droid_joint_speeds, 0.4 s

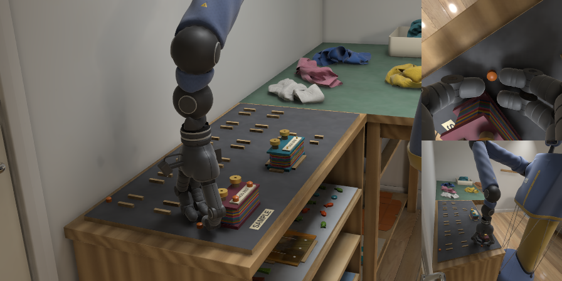R joints 105 -14 -121 102 -54 8 -132, 537 275 23, 0 -1 -100, 92 -40 0, 15, tips 0 -20 159, 15 18 160, -15 18 160. Torso joints 701. Base. Camera -189 1099 617, 60 -72 -36, -78 -62 -6

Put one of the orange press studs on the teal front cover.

[-0.01, 0.00, 0.00, 0.00, -0.01, -0.01, 0.00, 0.92, 0.000, 0.008, 0.000, 0.000, -0.006, 0.000, 0.000, -0.005, 0.000, 0.001, 0.000, 0.000, 0.000]
